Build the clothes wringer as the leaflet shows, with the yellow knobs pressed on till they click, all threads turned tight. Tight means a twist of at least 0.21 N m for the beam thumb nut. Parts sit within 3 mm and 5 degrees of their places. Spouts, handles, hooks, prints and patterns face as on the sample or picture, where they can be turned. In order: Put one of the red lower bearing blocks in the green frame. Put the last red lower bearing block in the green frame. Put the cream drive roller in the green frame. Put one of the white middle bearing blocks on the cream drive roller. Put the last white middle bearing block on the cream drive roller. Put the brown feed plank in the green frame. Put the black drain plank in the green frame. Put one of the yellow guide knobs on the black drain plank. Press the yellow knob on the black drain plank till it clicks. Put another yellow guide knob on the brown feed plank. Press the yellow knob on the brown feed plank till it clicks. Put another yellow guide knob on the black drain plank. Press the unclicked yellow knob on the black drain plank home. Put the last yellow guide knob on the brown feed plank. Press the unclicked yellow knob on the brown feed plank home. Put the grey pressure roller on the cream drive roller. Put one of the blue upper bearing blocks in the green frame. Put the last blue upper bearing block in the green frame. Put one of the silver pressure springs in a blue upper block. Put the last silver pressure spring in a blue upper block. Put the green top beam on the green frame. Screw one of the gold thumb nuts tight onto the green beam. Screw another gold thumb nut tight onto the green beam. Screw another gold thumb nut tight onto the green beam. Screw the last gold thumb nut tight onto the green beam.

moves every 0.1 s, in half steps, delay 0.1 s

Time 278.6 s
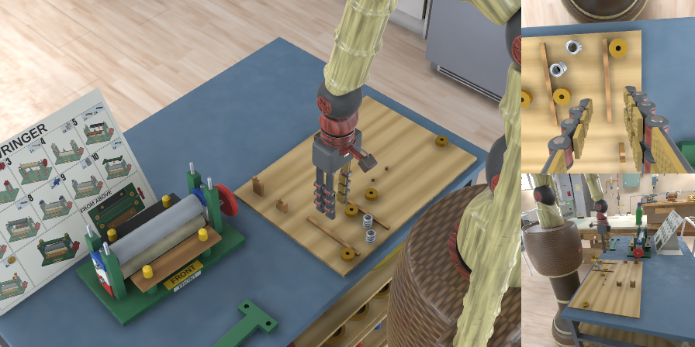C547 R529786500499600499427499432036e551618477

R578532486
R556522490
R533514494
R515506496
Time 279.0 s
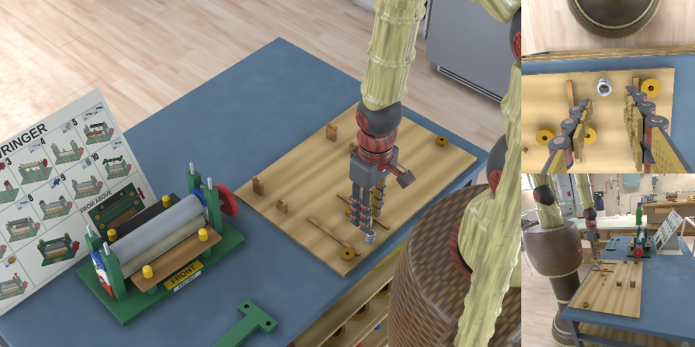C547 R543793497500600500428500431036e554622482

hold
hold
hold
hold
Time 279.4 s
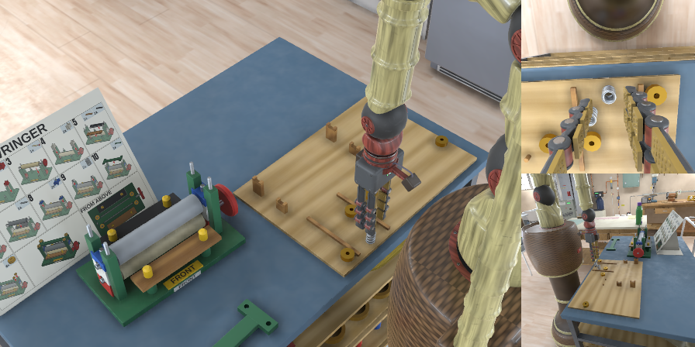C547 R544793497500600500428500431036e554622482

R503512500
R503528500
R502538499
R500536500
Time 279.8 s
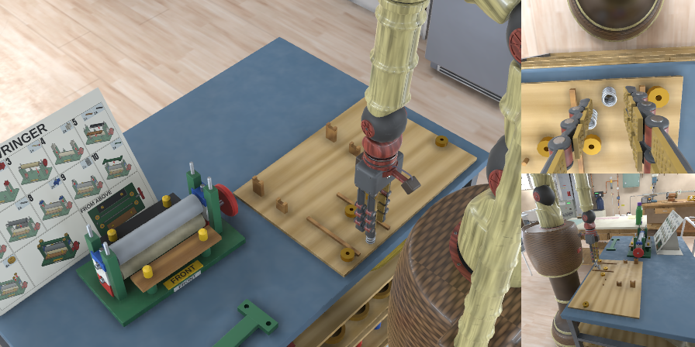C547 R544797497500600500428500431036e553625484

R502528499
R503518497
R503508497
hold
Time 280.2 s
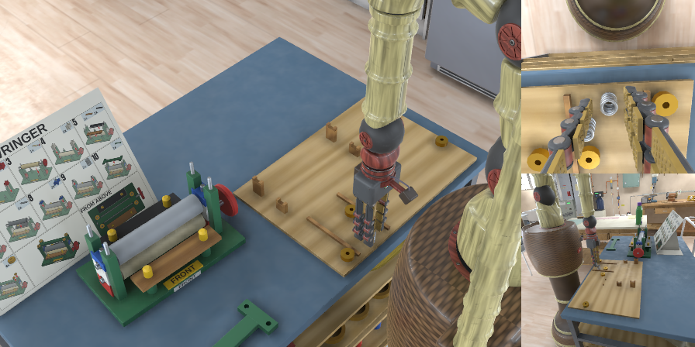C547 R544803497500600500428500431036e551631488

hold
hold
hold
R500498500
hold
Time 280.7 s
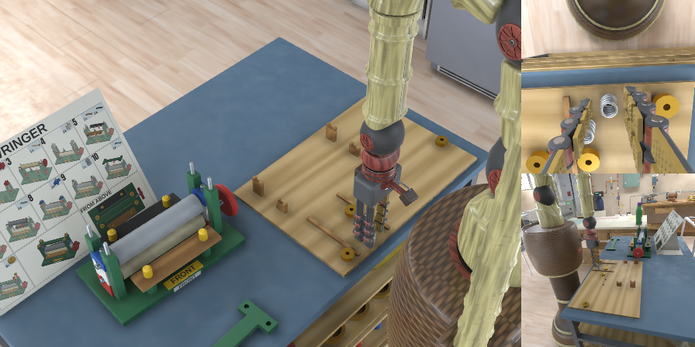C547 R544804497500600500428500431036e550631488

hold
hold
R502498499500500500479
hold
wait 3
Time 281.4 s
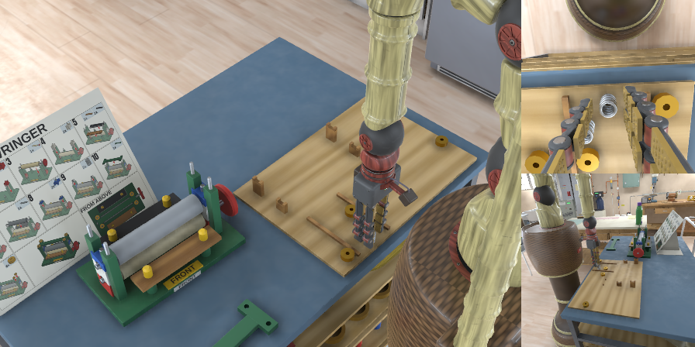C547 R544804497500600500428500431033e550631488

hold
hold
hold
R502490499500500500495
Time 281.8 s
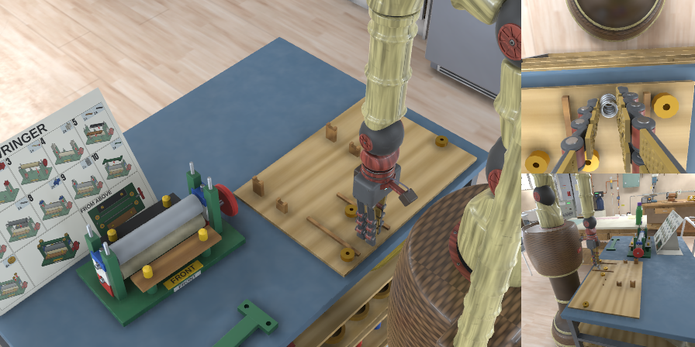C547 R544804497500600500428500431019e550631488

R502478499
R500458500
R496438498
R475424494
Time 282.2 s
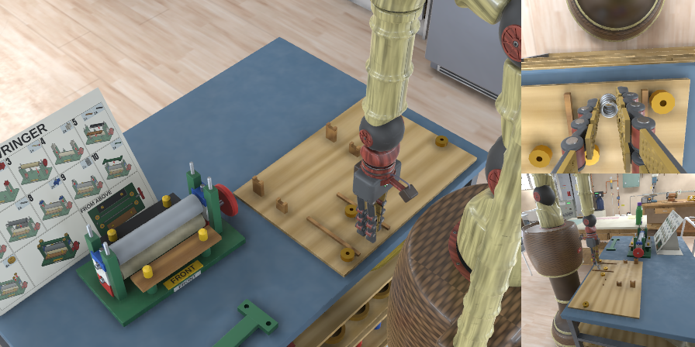C547 R543798497500600500428500431018e553624483

R444420488
R414430482
R394448480
R384462478498502501500
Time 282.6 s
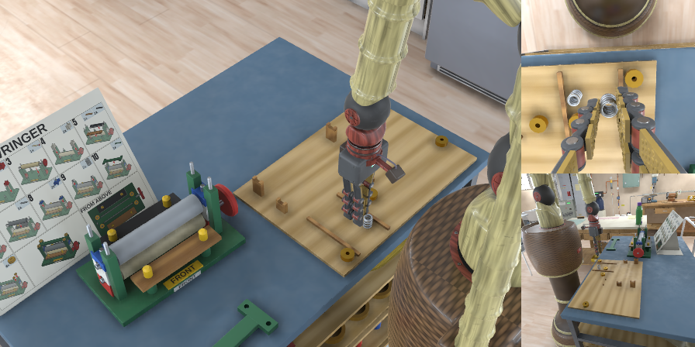C547 R533784495500600501428501431018e552615473

R382468477
R383468476
R386468476
R386466476498502501500
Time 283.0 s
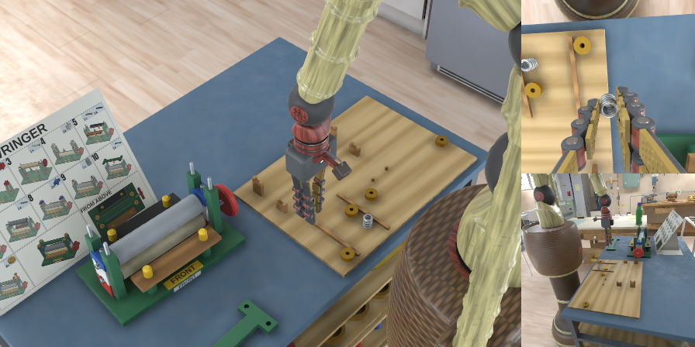C547 R508777491501600501427501432018e543613465

R383466476
R383468476498502501500
R384468478
R384468478500502503500
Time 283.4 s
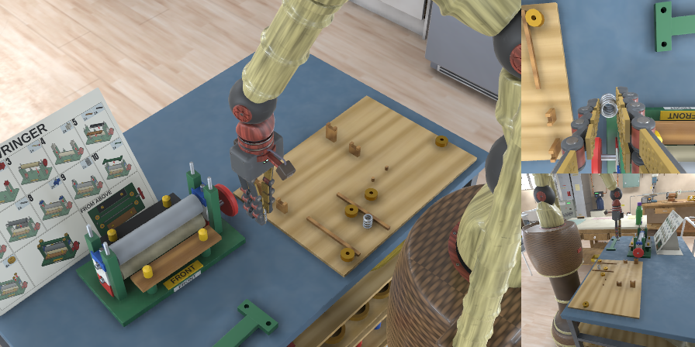C547 R483771486501600500426501433018e534614459

R384468478
R387468478500502503500
R387466478
R387466478500502503500
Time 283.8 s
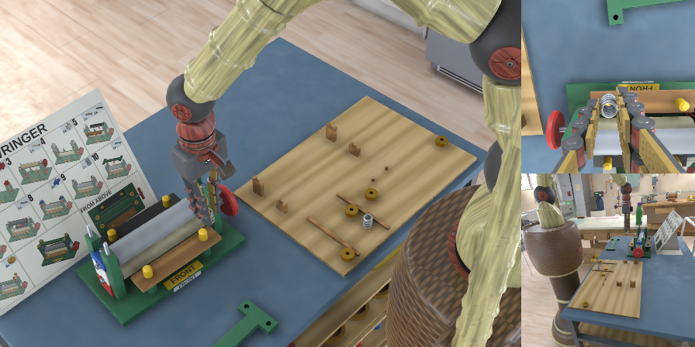C547 R455764480501600500425501434018e521618455

R384466478
R387468478
R387468478
R390478478500502503500
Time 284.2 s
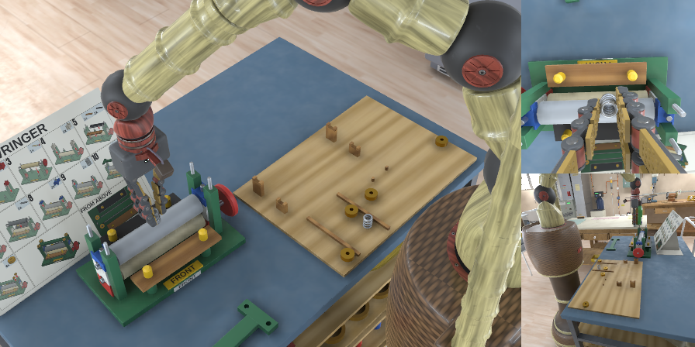C547 R433758476501600500425501434018e513623453

R393498479
R415528484
R451556491
R485562497
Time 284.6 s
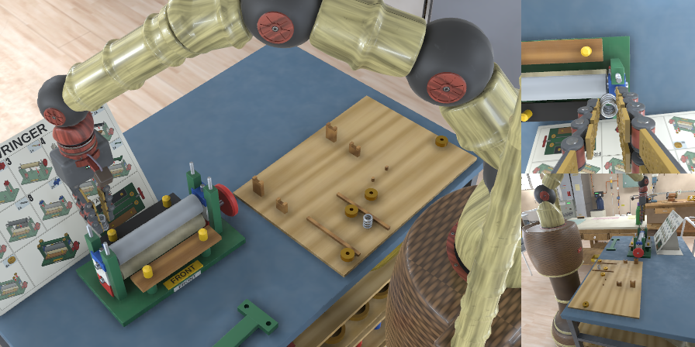C547 R409760471501600500424501435018e497639452

R504548499
R508526501
hold
hold
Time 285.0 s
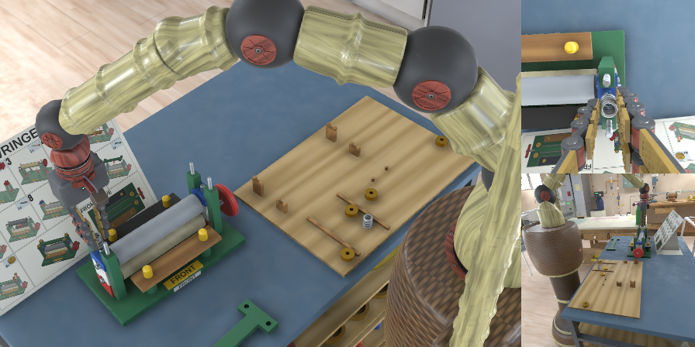C547 R408769471500600500424500435018e496643452

hold
hold
R504502499
R506506498
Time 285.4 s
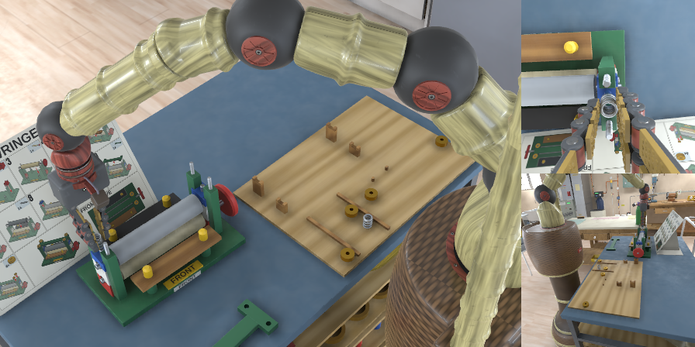C547 R408769471500600500424500435018e495643452

R506508498
R504506499
R503508500
R503512500
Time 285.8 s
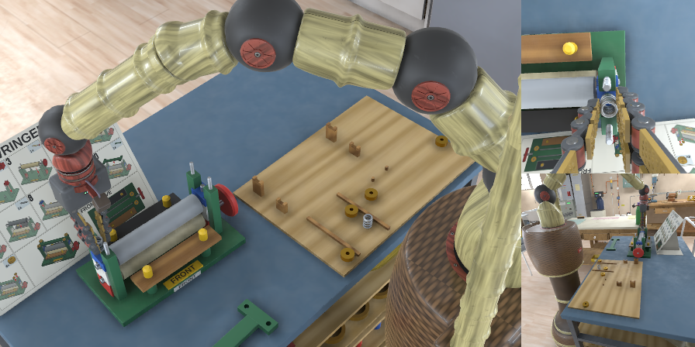C547 R408772471500600500424500435018e495645452

R504514499
R506514501
R506508501
hold
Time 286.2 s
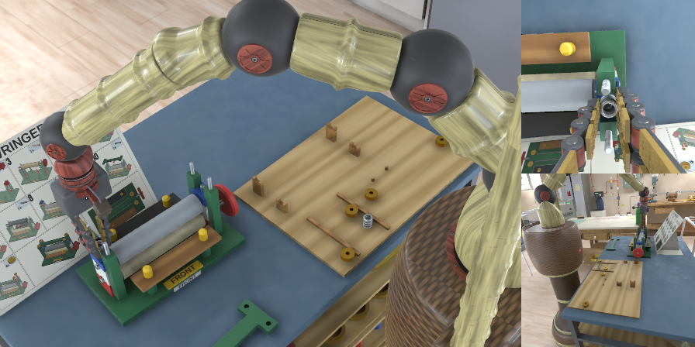C547 R408775471500600500424500435018e494646452

hold
R506496501500500500516
Re497534500
Re497534500
hold
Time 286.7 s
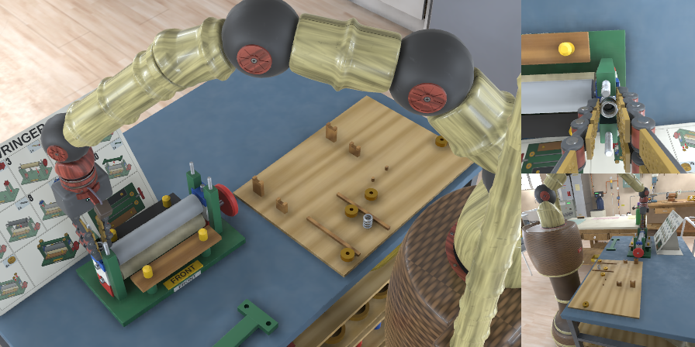C547 R408776471499600500424500435019e494647453

Re494530499
Re494530499
R502492499
R503480500
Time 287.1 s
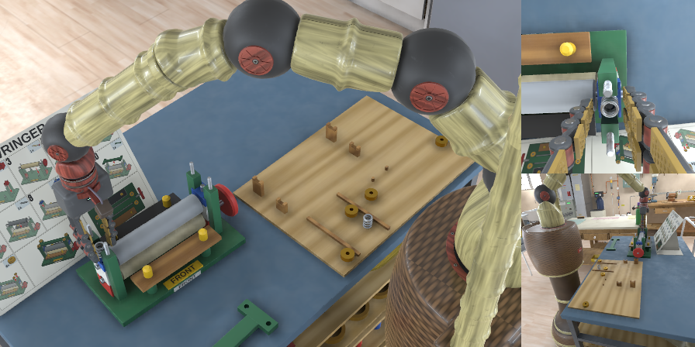C547 R408776471500600500424500435034e494647453

R503462500
R504436499
R508418501
R535412508
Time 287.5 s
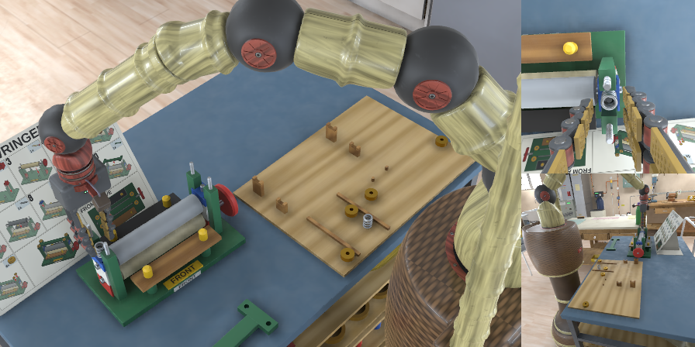C547 R408769471500600500424500435034e496643452

R568428517
R595468526
R613508532
R622534533500498497500
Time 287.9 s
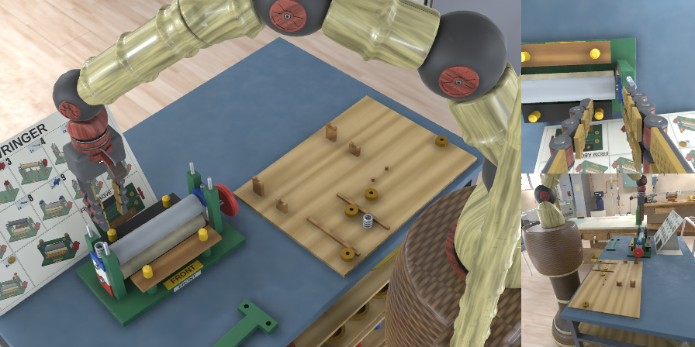C547 R420755474499600500424499435034e507629453

R619534533
R619534530
R619532530499498498500
R620532531
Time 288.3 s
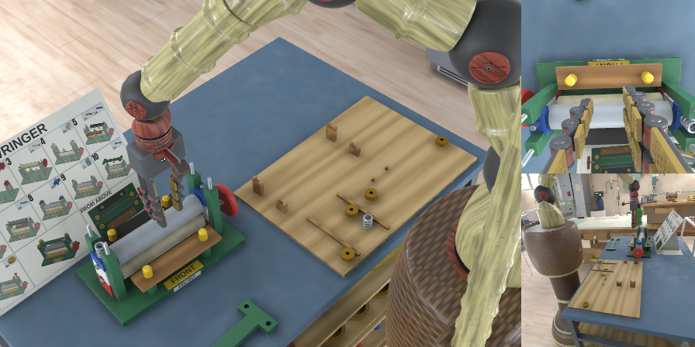C547 R445763481499600500425500434034e518622456

R622532533
R622532533502498499500
R620532531
R619532530
